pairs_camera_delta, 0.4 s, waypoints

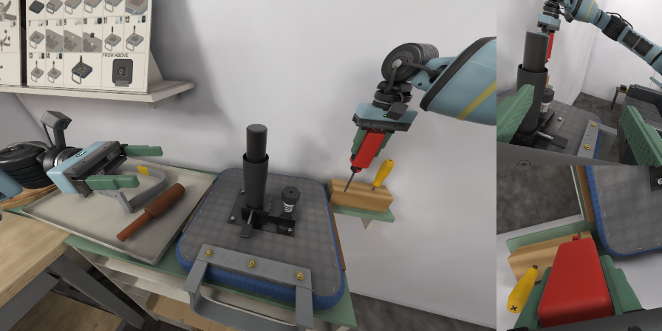R 327 -42 464, -2 81 58, -97 -16 18, 42. L -200 -2 320, 100 0 2, 2 57 -82, 90. Base. Head 0 35. Camera 484, 0 -82 -57

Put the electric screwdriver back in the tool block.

R: position x=+41 y=-28 z=+45 rotation rx=+0.7 ry=+0.2 rz=-0.3 grip=-10 | L: position x=+0 y=+0 z=-1 rotation rx=+0.1 ry=+0.0 rz=+0.0 | base forward=+0 left=+0 turn_left=+0.0
